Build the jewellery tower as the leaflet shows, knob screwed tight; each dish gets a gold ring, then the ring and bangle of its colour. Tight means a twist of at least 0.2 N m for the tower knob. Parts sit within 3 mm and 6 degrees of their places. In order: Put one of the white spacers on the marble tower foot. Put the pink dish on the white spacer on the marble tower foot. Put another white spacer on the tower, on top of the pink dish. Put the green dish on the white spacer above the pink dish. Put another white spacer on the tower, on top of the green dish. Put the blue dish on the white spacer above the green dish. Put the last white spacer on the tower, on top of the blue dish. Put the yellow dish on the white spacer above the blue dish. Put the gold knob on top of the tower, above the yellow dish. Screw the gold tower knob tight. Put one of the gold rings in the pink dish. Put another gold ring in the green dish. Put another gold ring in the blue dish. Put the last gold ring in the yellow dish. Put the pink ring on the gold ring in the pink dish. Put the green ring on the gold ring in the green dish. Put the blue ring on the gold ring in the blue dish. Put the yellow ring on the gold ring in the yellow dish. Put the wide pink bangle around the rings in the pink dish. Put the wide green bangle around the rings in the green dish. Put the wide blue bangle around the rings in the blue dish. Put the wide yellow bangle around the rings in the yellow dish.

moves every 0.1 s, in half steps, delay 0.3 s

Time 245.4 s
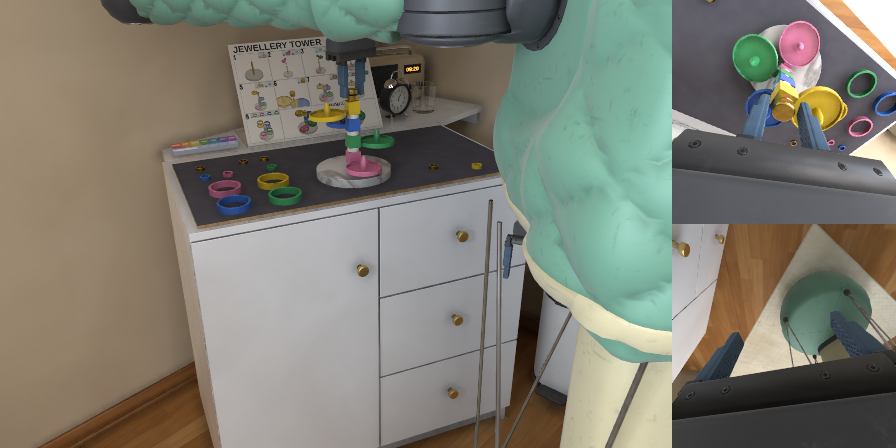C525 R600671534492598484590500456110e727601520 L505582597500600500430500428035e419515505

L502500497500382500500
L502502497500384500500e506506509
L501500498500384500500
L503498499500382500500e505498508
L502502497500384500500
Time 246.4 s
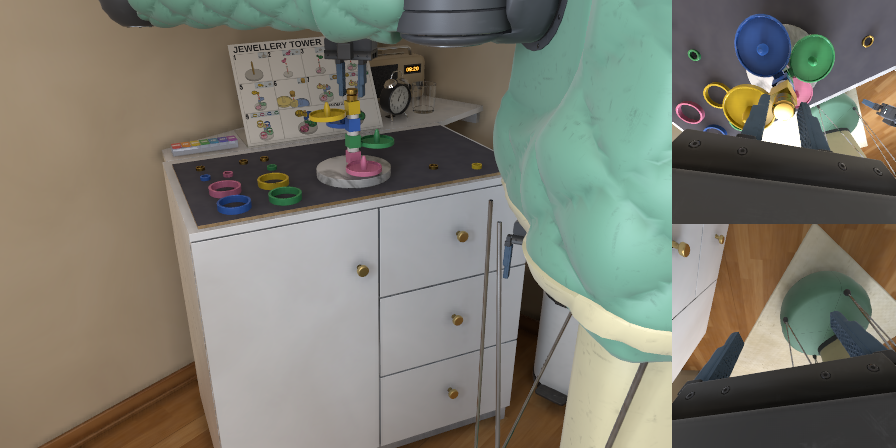C525 R600671534492598484590500456110e727601520 L505582597500600500599500484035e419516505

L501500498500386500500e505498508
L501500498500384500500
L501498498500382500500
L504500498500384500500e506508509
L502502497502384501500
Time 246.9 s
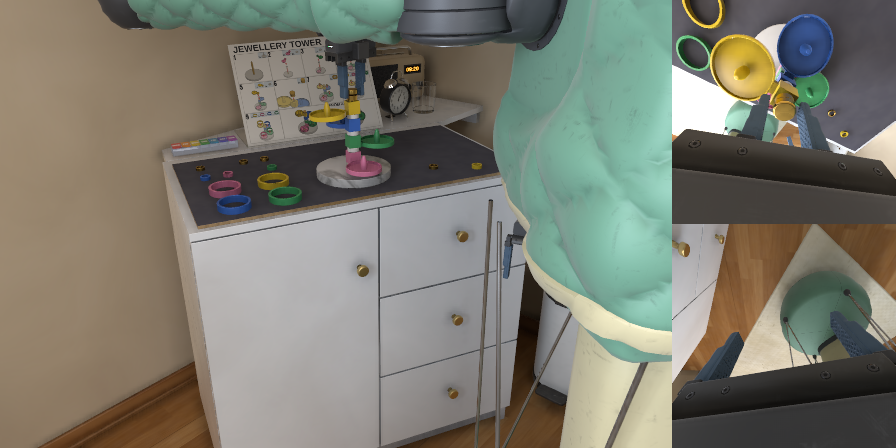C525 R600671534492598484590500456110e727601520 L504582597500600500571500570035e419517505

L501498498502390501477e505498508
L502502497500424500500
L503498499500464500500
hold
hold
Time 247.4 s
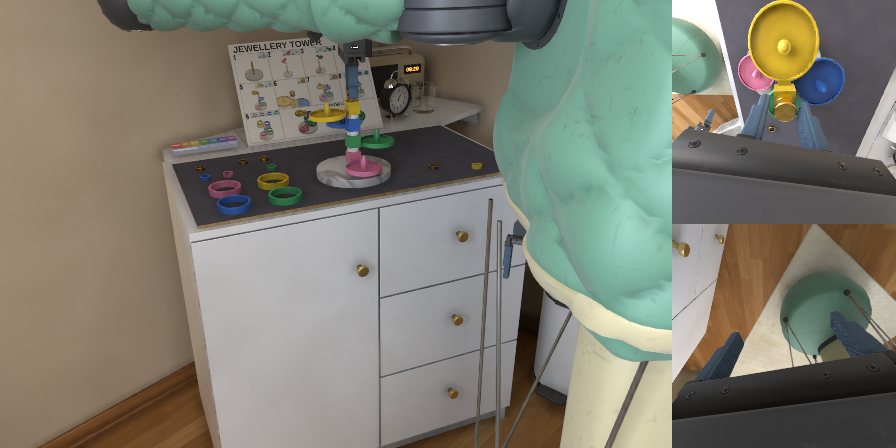C525 R600671534492598484590500456110e727600520 L504582597500600501479499598035e419517505

hold
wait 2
L504500498500546500500
L504500498500592500500e505498508
L504500498500616500500
L504500498500618500500
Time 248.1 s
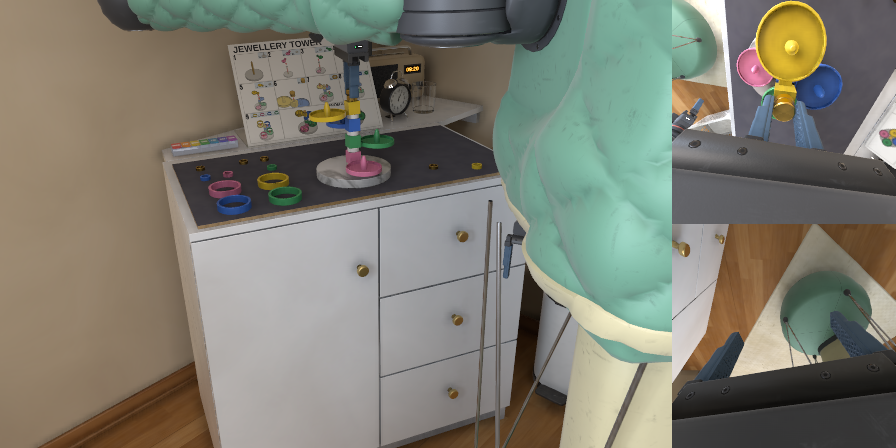C525 R600671534492598484590500456110e727601520 L504582597500600500474500596025e419517505

L504500498500620500500e505498508
L502500497500618500500
L503500495500620500500
L503500495500616500500e505498508
L503500495500618500500
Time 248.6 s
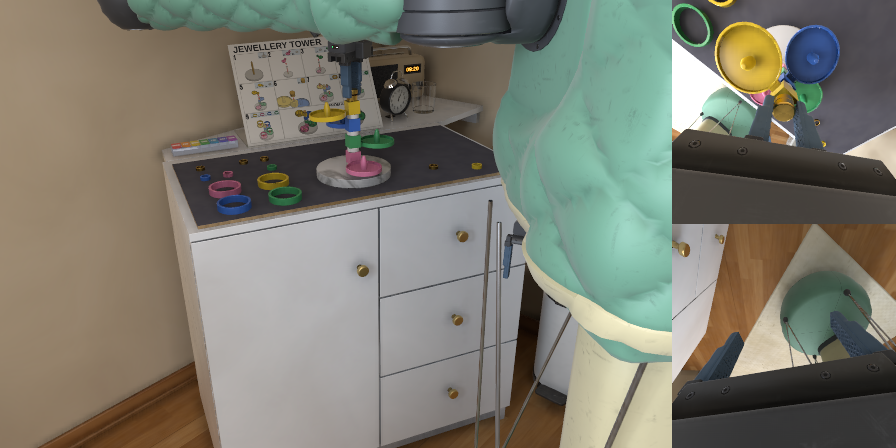C525 R600671534492598484590500456110e727601520 L504582598500600500568500573025e419517505

L503500495500616500500
L503500495500618500500e508496513
L503500495499618502500
L502500497499618502500
L502500497499618502500e508500513
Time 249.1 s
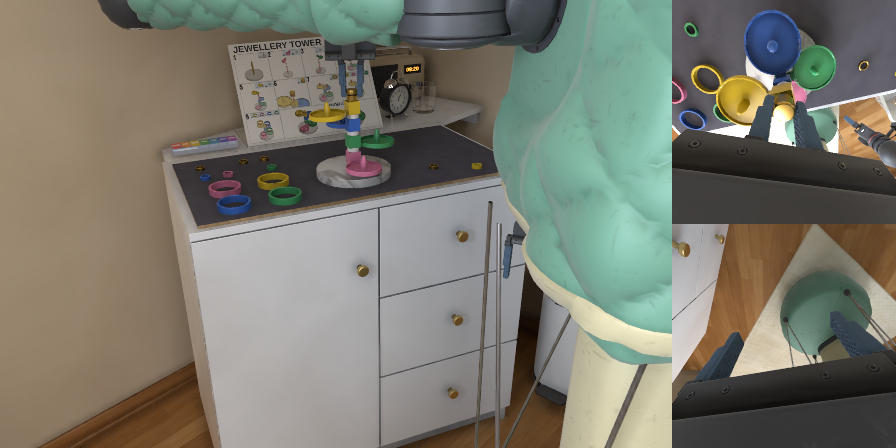C525 R600671534492598484590500456110e727601520 L505582598501600500598499479025e419516505

L502500497500618500500
L502500497500618500500
L500500496500618500500e508496513
L500500496500620500500
L502500497500616500500
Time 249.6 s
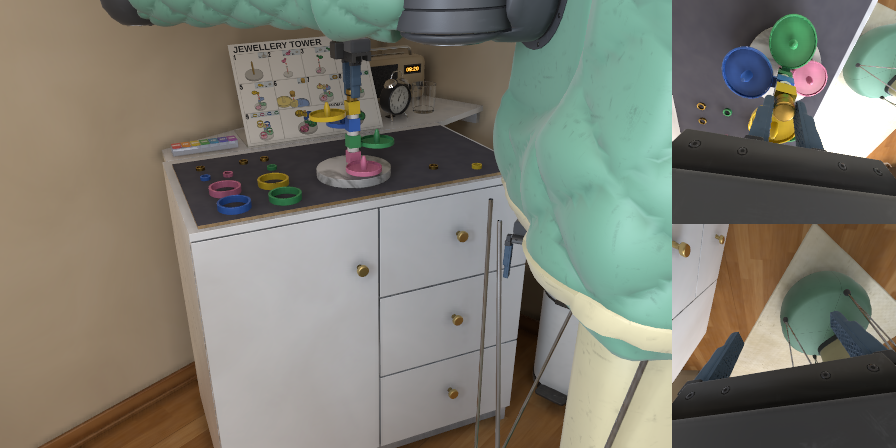C525 R600671534492598484590500456110e727600520 L505582597501600500532499405025e419515505

L502500497502618501500e508500513
L502500497502620501500
L502500497502620501500
L501500498500620500500e505496508
L501500498500618500500
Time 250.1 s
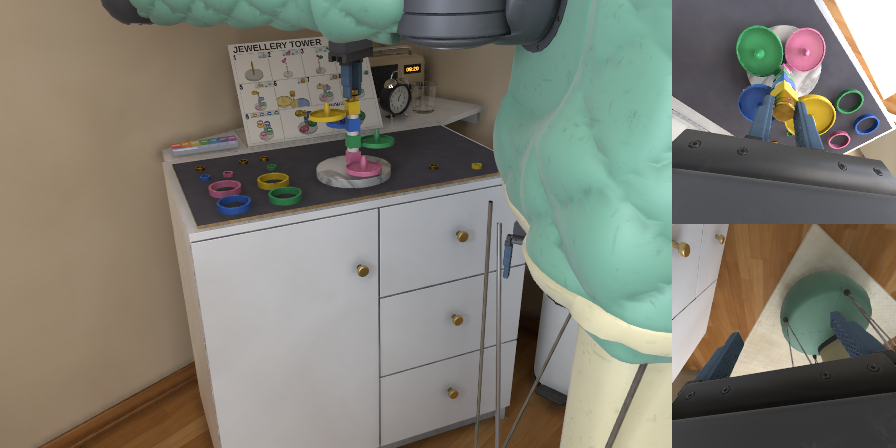C525 R600671534492598484590500456110e727601520 L505582597500600500434500425025e419515505

L501500498500616500500
L501500498500612500510e505500508
L502500497500578500500
L502500497500534500500
hold
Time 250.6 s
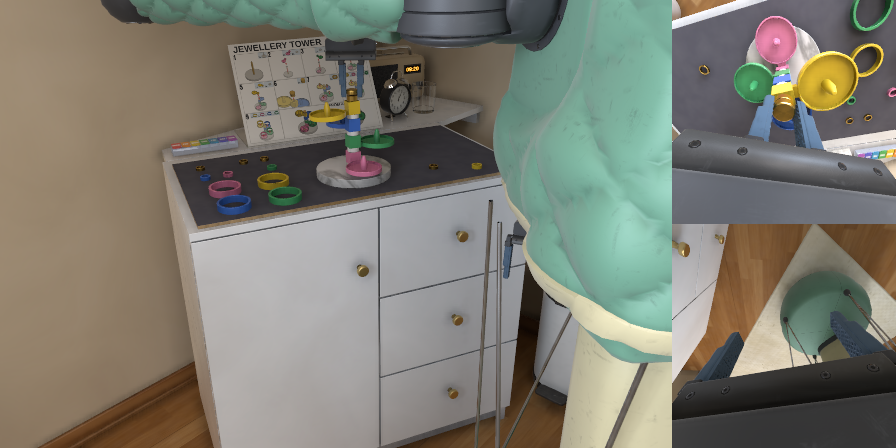C525 R600671534492598484590500456110e727601520 L504582597500600500402500520025e419514505

hold
hold
L503500499
hold
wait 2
L502500497500454500500
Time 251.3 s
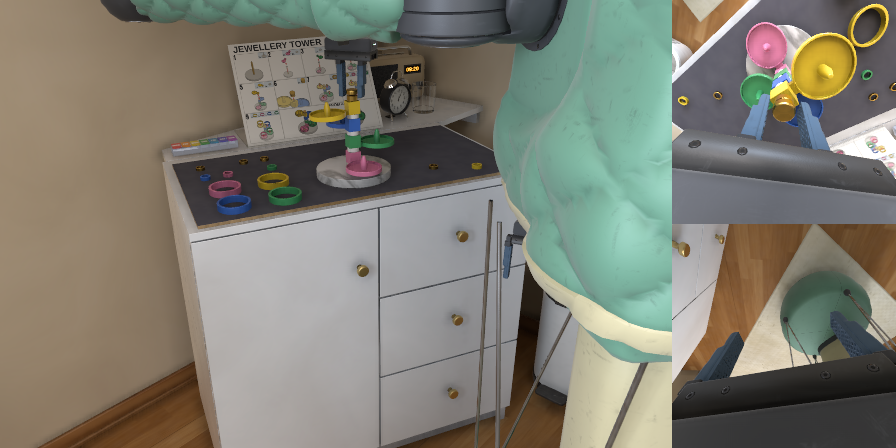C525 R600671534492598484590500456110e727601520 L504582597500600500410500543035e419514505

L501500498500408500500
L501500498500388500500e508502513
L501500498502384501500
L504498498502384501500
L504500498500382500500e508500513
L501500498498384499500
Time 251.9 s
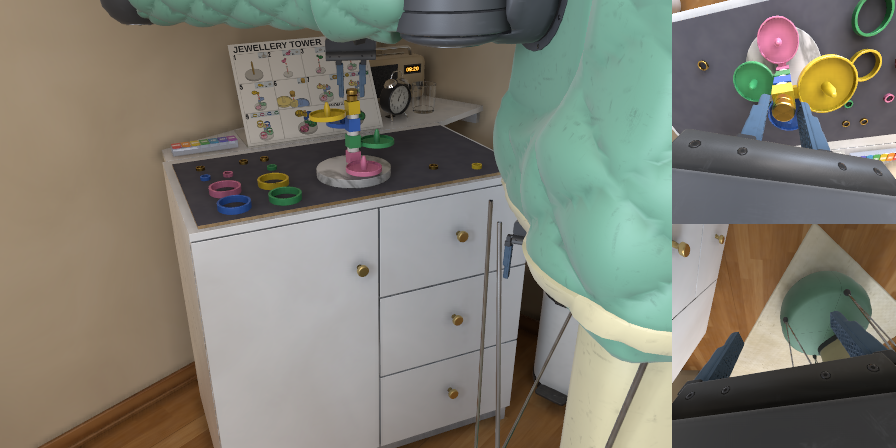C525 R600671534492598484590500456110e727601520 L504583597500600500400500493035e419515505

L501500498500382500500
L502502497500384500500e505504508
L504500498500384500500
L503498499500382500500
L502500497500384500500e506506509
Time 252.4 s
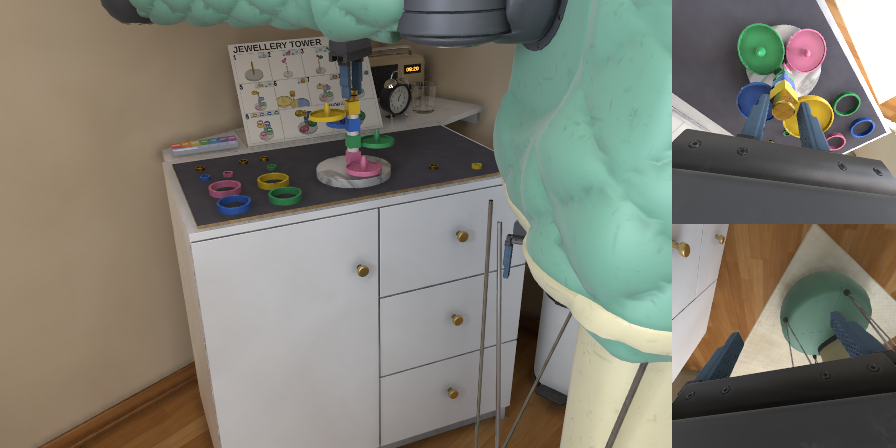C525 R600671534492598484590500456110e727601520 L504582597500600500456500410035e419515505

L501500498500382500500
L501500498500382500500e505498508
L503502499500384500500
L504500498500384500500
L504500498500382500500e506506509
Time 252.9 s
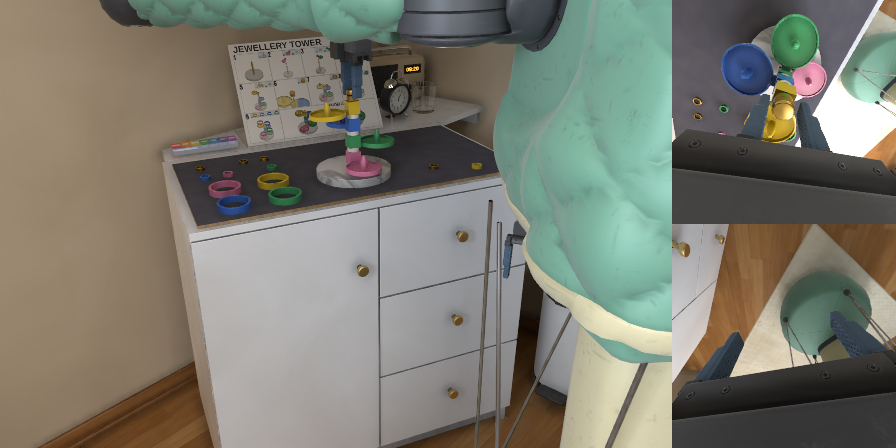C525 R600671534492598484590500456110e727601520 L505582597500600500555500417035e419516505

L501500498500384500500
L501500498500382500500e505498508
L502502497500382500500
L503498499500384500500
L503500499500382500500e505504508
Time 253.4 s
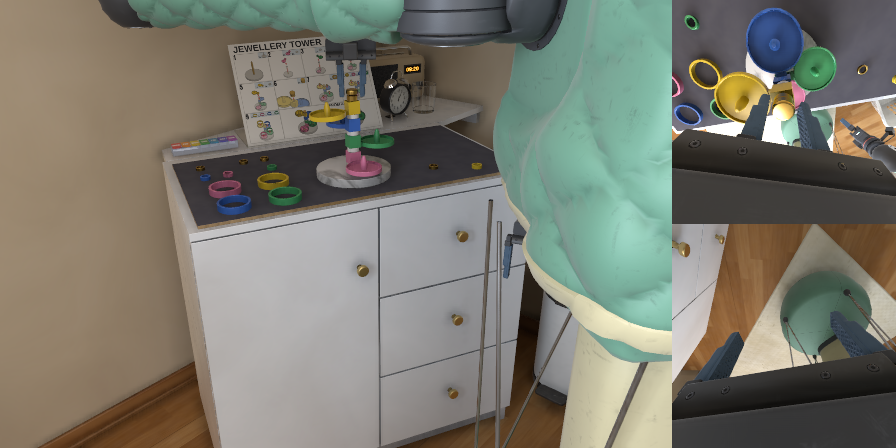C525 R600671534492598484590500456110e727600520 L505582597500600500600500504035e419516505

L501502498500382500500
L502500497500384500500
L502500497500382500500e506506509
L501500498500388500477
L501498498502424501500
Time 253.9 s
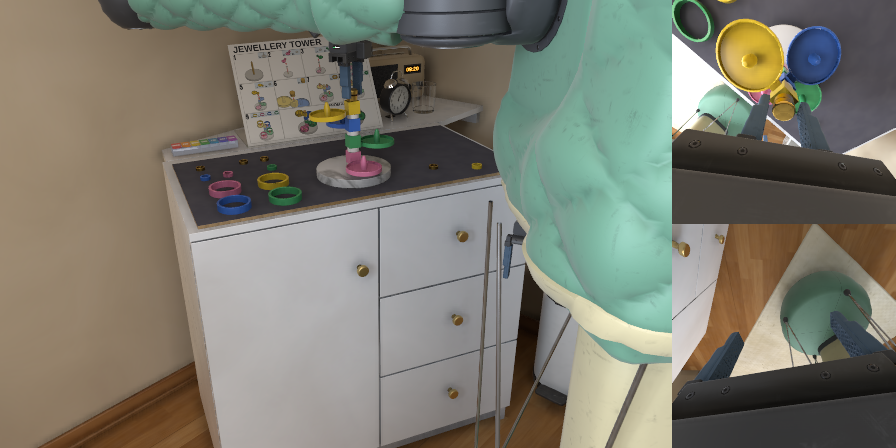C525 R600671534492598484590500456110e727601520 L505582597500600500547500588035e419517505

L502500497502464501500
hold
L504500498
L504500498500500500500
hold
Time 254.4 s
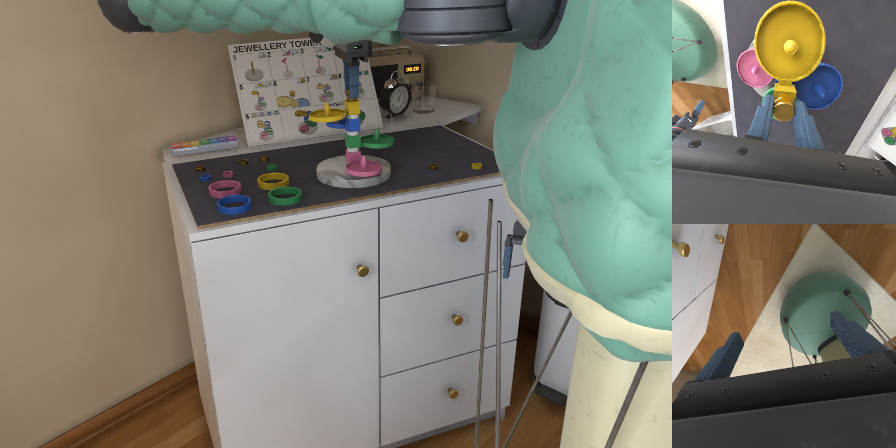C525 R600671534492598484590500456110e727600520 L504582597500600500472499596026e419518505

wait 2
L504500498500548500500e505496508
L504500498500594500500
L504500498500614500500e505498508
L504500498500618500500
L504500498500620500500e505498508
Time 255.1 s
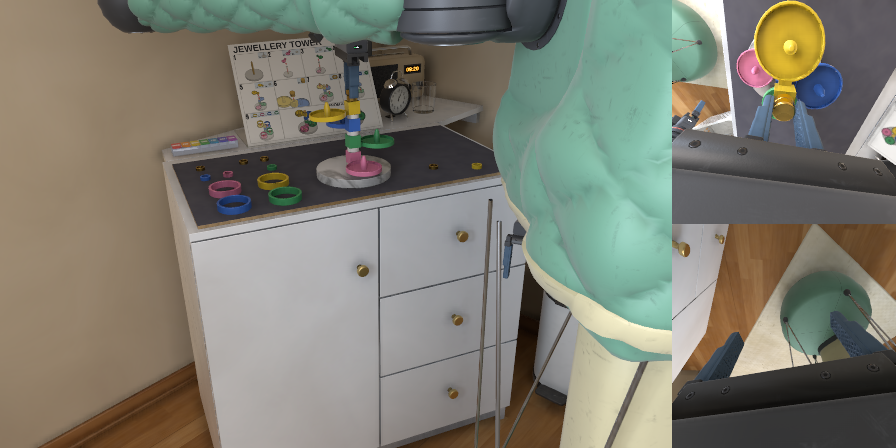C525 R600671534492598484590500456110e727600520 L504582597500600501483499598025e419518505

L502500497500618500500
L503500495500620500500e505494508
L503500495500616500500
L503500495500586500500
L503500495500560500500
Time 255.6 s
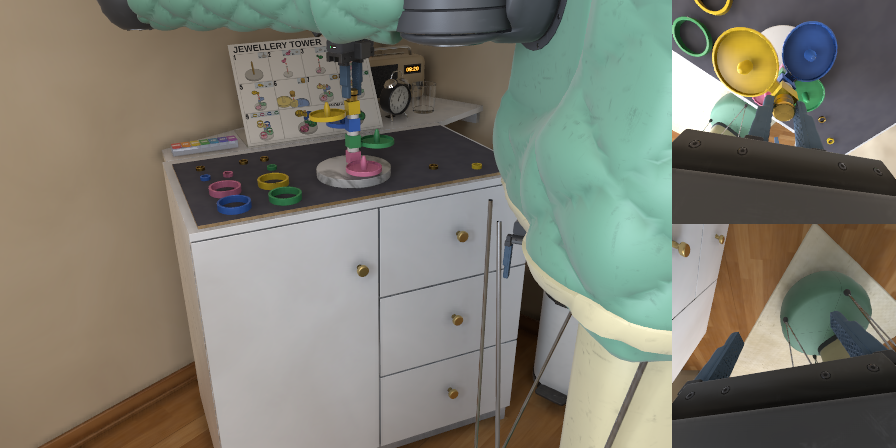C525 R600671534492598484590500456110e727600520 L504582598500600501575499567025e419517505

L503500495500542500500
L503500495500540500500e508494513
L503500495499538502500
L503500495499542502500
L502500497499566502500
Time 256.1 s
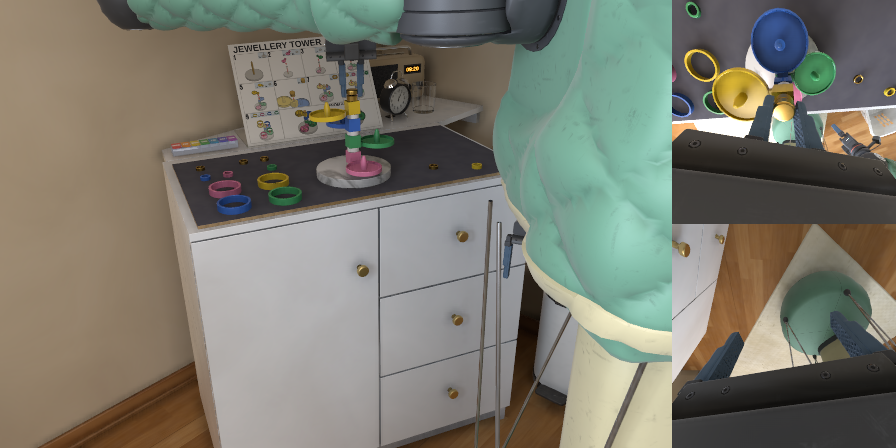C525 R600671534492598484590500456110e727601520 L505582598501600501600499502025e419517504

L502500497499596502500
L502500497499616502500e507496512
L502500497499618502500
L502500497500618500500
L502500497500620500500e508498513
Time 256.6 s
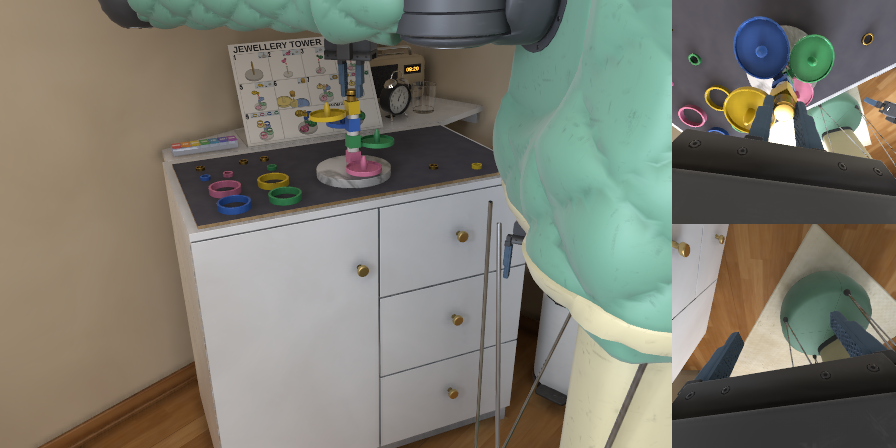C525 R600671534492598484590500456110e727601520 L505582598501600500588499452025e419516505

L500500496500620500500
L500500496500620500500
L502500497502618501500e506498509
L502500497502614501500
L502500497500588500500
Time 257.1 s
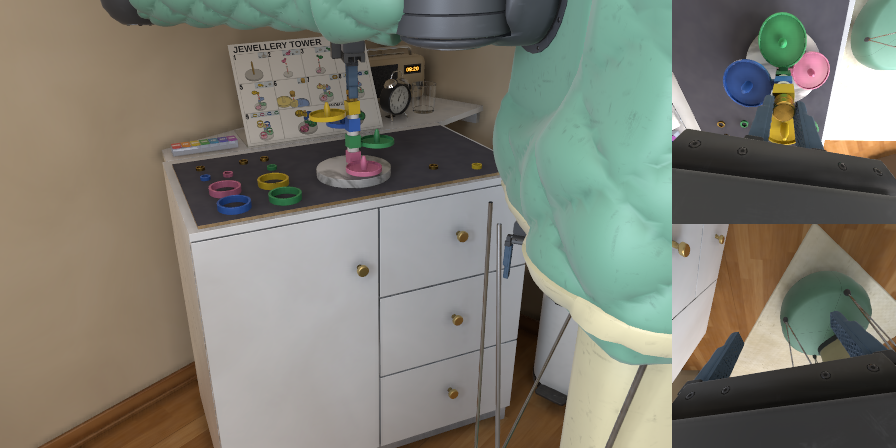C525 R600671534492598484590500456110e727601520 L505583597500600499502499400025e419515505

L501500498500562500500
L501500498500544500500
Re497502505 L501500498500538500500e506496509
L501500498500538500500
L501500498500540500500
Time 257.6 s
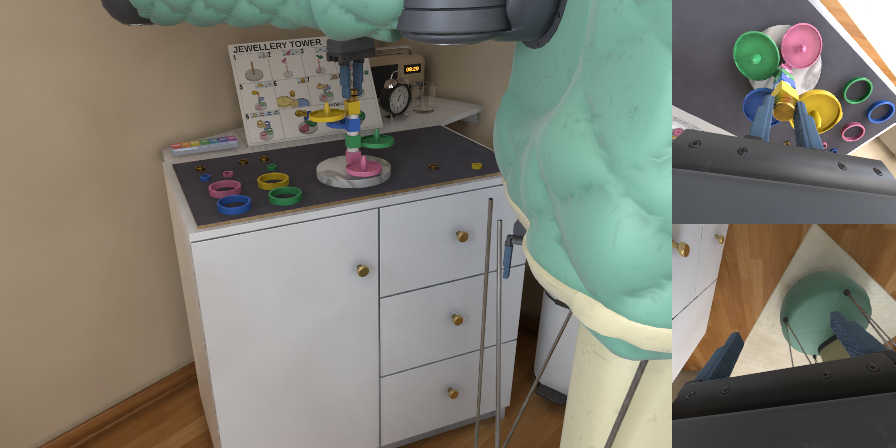C525 R600671534492598484590500456110e727600520 L505583597500600499426499432025e419515505

L501500498500564500500
L501500498502594501500e505496508
L501500498502610501500
L501500498500614500510
L501500498500582500500
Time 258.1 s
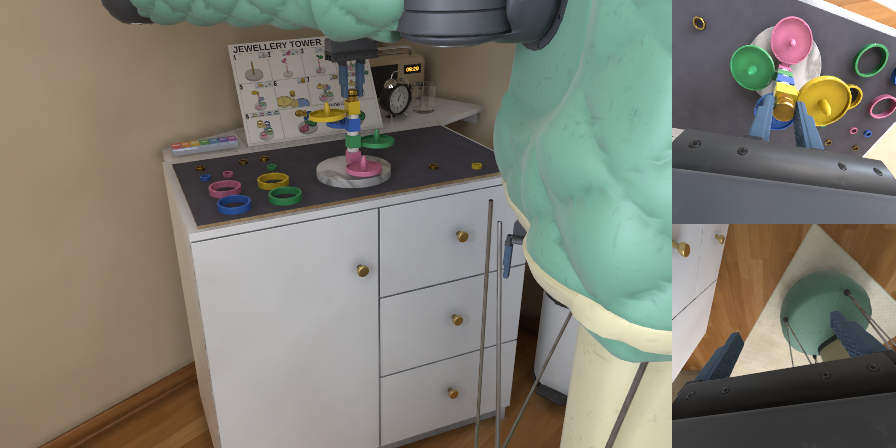C525 R600671534492598484590500456110e727601520 L505583597500600499406499467025e419515505

L502500497500542500500
Le505496508
L503500499500502500500
L503500499
hold
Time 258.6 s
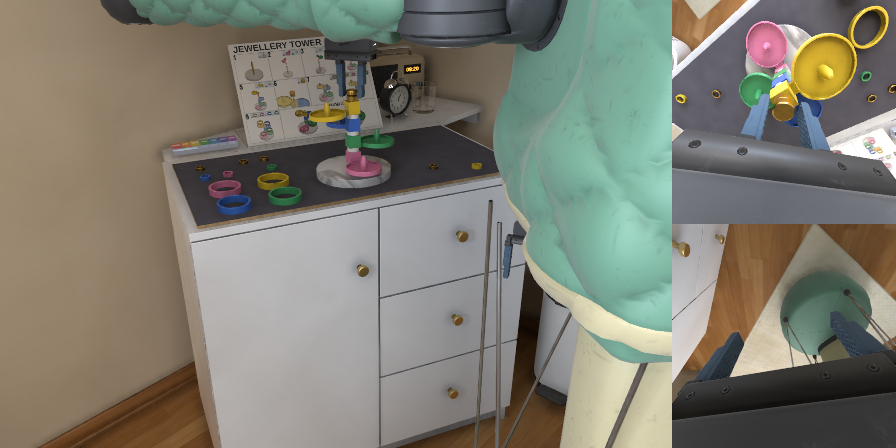C525 R600671534492598484590500456110e727601520 L504583597500600500409500542035e419515505

hold
hold
L501500498500454500500
L501500498500408500500e508502513
L501500498500384500500
L504498498500382500500
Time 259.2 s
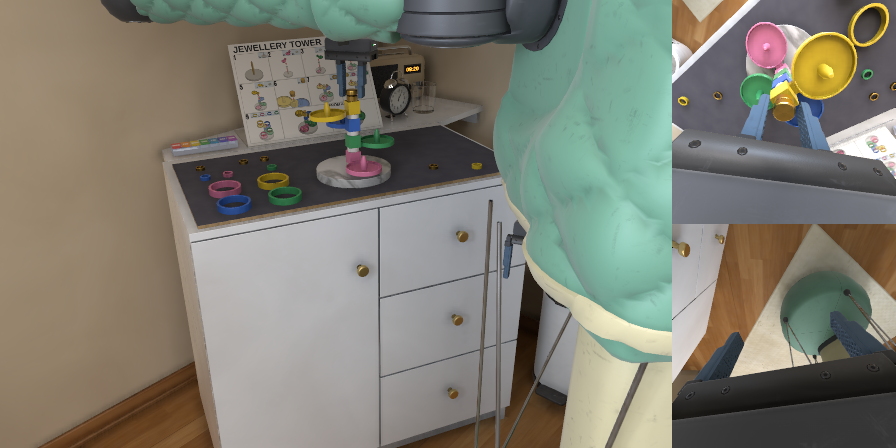C525 R600671534492598484590500456110e727601520 L505583597500600500410500543035e419514505

L504500498500384500500e508500513
L502500497500384500500
L501500498500382500500
L502502497499384502500e508506513
L503500499499384502500
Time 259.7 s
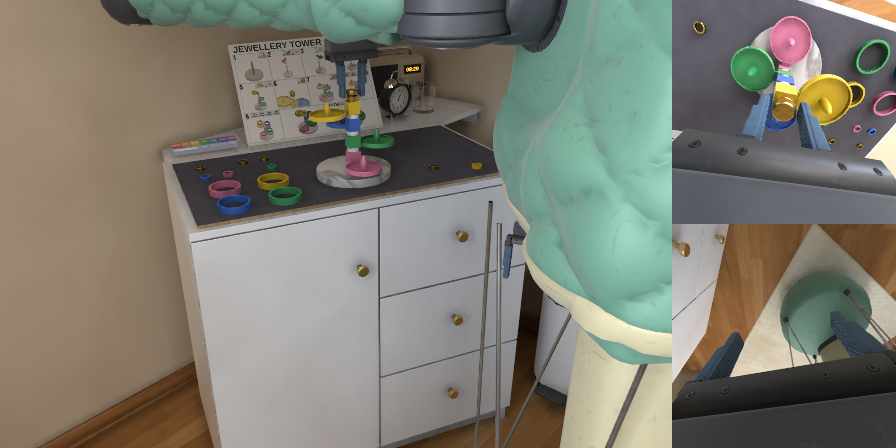C525 R600671534492598484590500456110e727601520 L505583597500600500411500454035e419515505

L503498499500384500500
L502500497500382500500e506506509
L502500497500384500500
L503500499500384500500e505498508
L501502498500386500500
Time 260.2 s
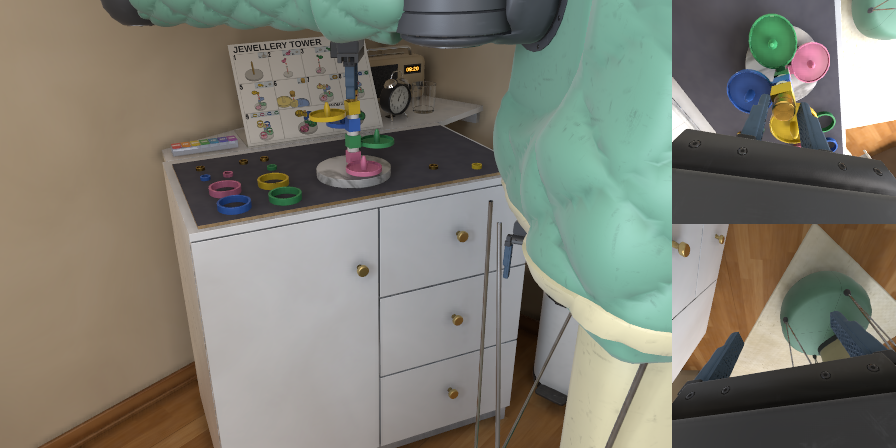C525 R600671534492598484590500456110e727601520 L505583597500600499496499400035e419516505

L503500499500382500500
L504500498500384500500e505502508
L502500497500384500500
L501500498500382500500
L501500498500382500500e506504509
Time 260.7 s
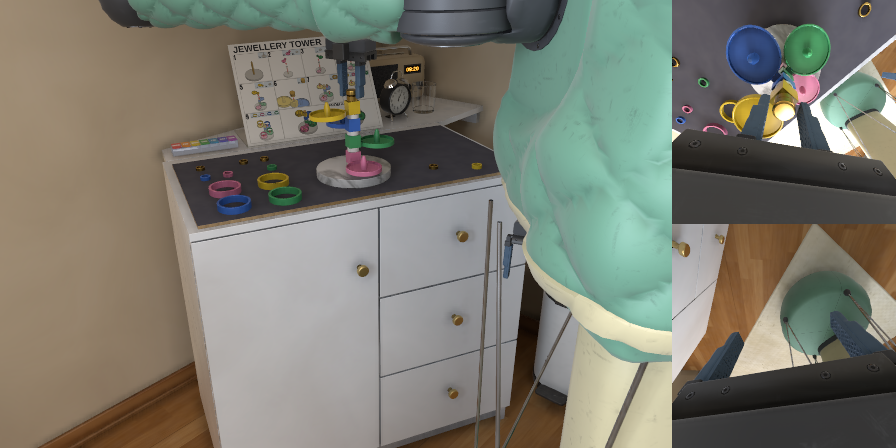C525 R600671534492598484590500456110e727601520 L505583597501600500584499446035e419516505

L501500498500384500500
L502500497500384500500
L502502497500382500500e505502508
L503500499500384500500
L503498499500382500500
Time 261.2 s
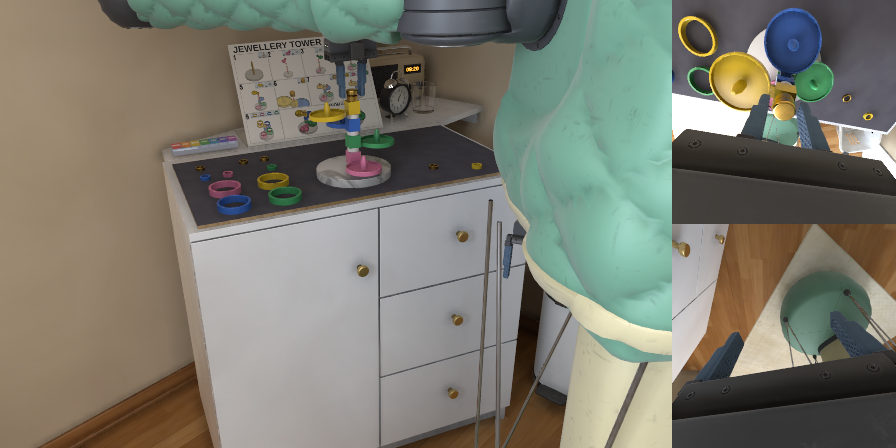C525 R600671534492598484590500456110e727600520 L504582597501600500590499544035e419516505

L503500499500382500500e505504508
L501500498500390500477
L501500498500426500500
L502502497500466500500
L502502497500490500500
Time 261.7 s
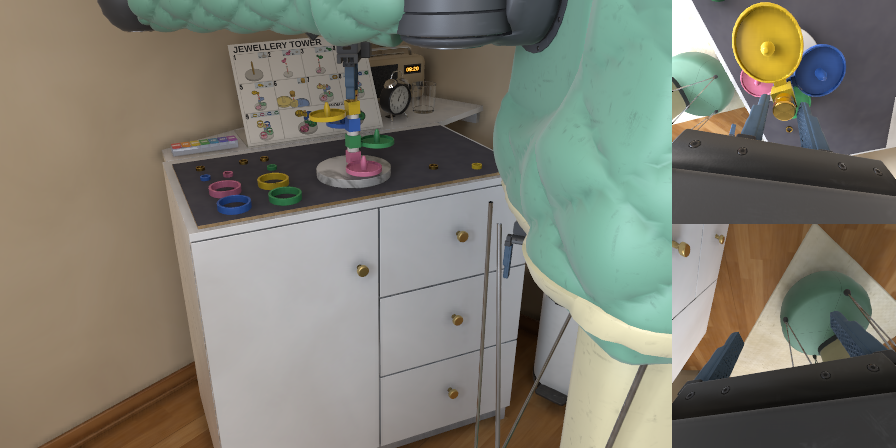C525 R600671534492598484590500456110e727601520 L504583597500600500496500600035e419517505

hold
hold
hold
hold
L502502497500546500500
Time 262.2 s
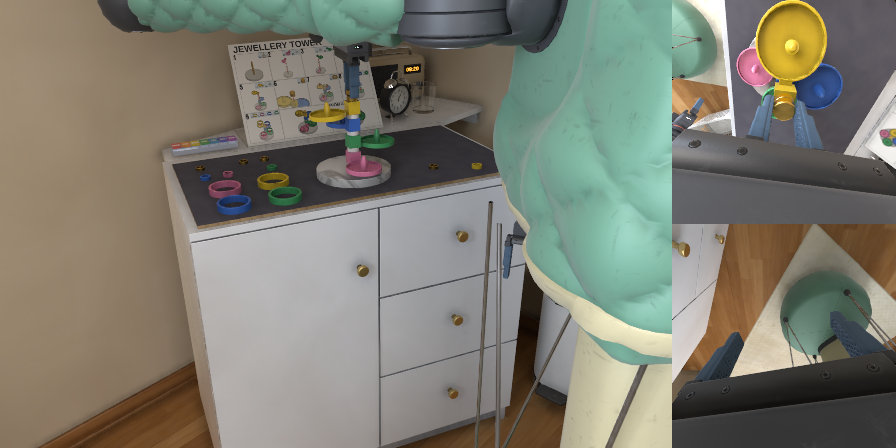C525 R600671534492598484590500456110e727601520 L504582597500600500472500596025e419518505

L502502497500592500500e505494508
L502502497500618500500
L502502497502618501500
L502502497502620501500e506502509
L502502497500620500500
L502502497500618500500e508494513
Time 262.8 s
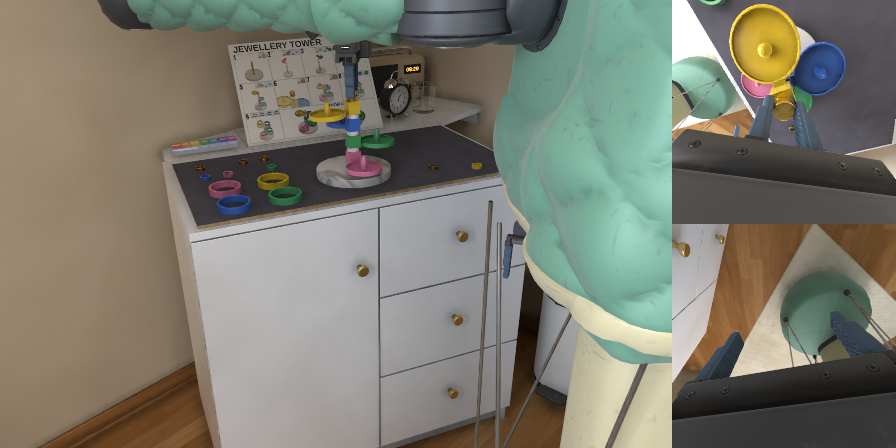C525 R600671534492598484590500456110e727601520 L504582597501600500531500595025e419517505

L502502497500620500500
L502502497500620500500
L502502497500616500500e508498513
L502502497500618500500
L502502497500618500500
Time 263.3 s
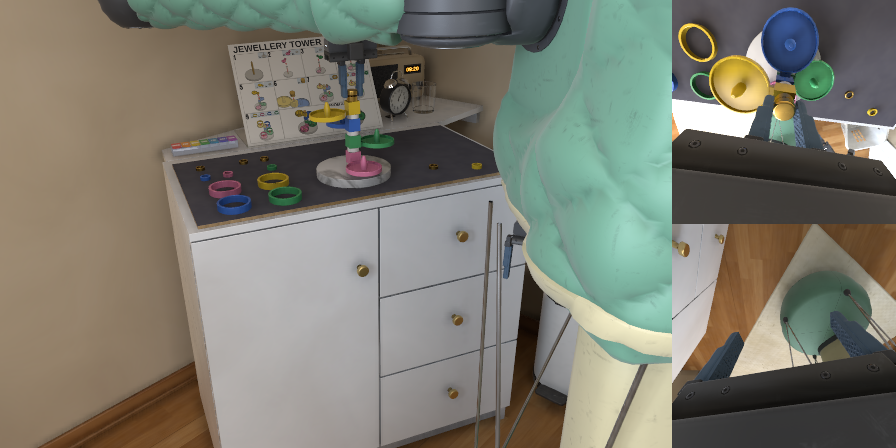C525 R600671534492598484590500456110e727601520 L505582597501600500598499520025e419516505

L502502497500618500500e508498513
L502502497500618500500
L502502497502616501500
L502502497502618501500e508498513
L502502497502616501500
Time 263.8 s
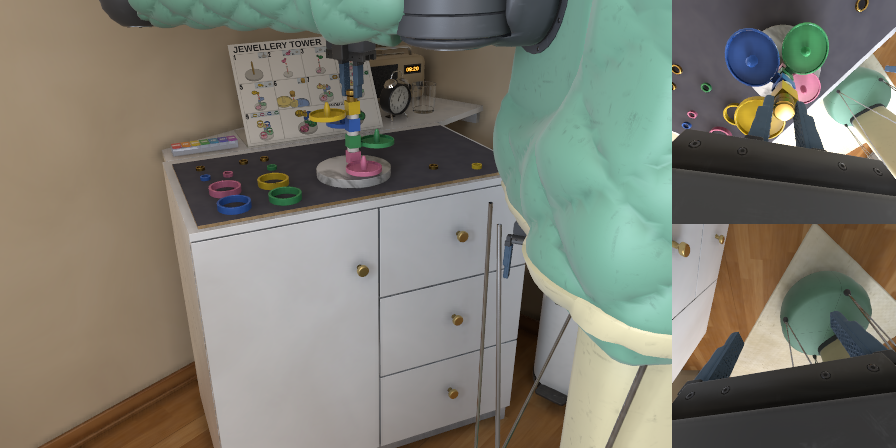C525 R600671534492598484590500456110e727601520 L505583597501600499567499426025e419516505

L502502497500620500500
L502502497500618500500e508500513
L502502497502618501500
L502502497502616501500
L502502497500616500500e505496508
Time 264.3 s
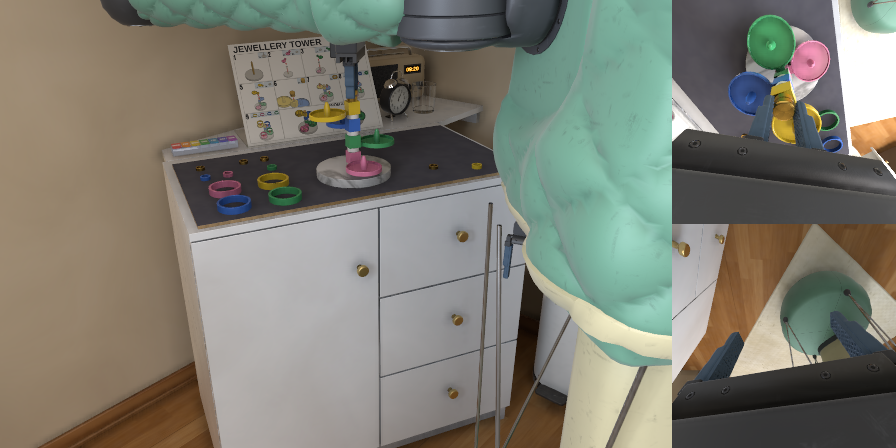C525 R600671534492598484590500456110e727601521 L505583597500600499469499405025e419515505

L502502497500616500500
L502502497500618500500
L502502497500616500500e505500508
L502502497500612500510
L502502497500576500500
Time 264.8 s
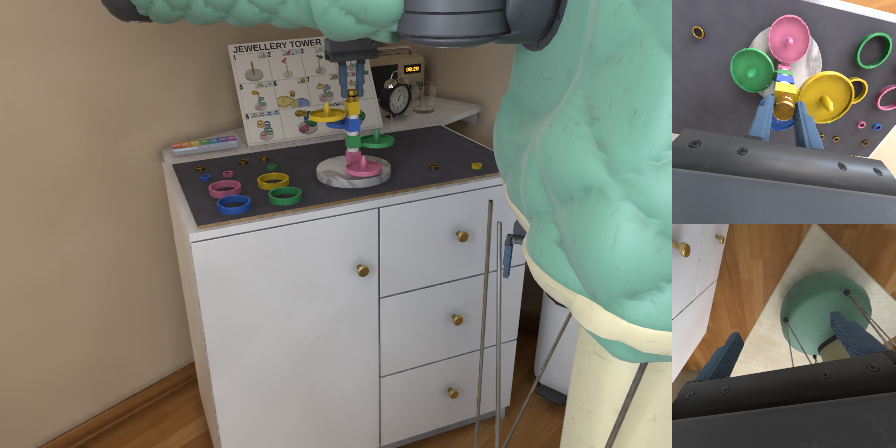C525 R600671534492598484590500456110e727601520 L504583597500600500402500478025e419514505

L502502497500534500500
hold
hold
hold
hold
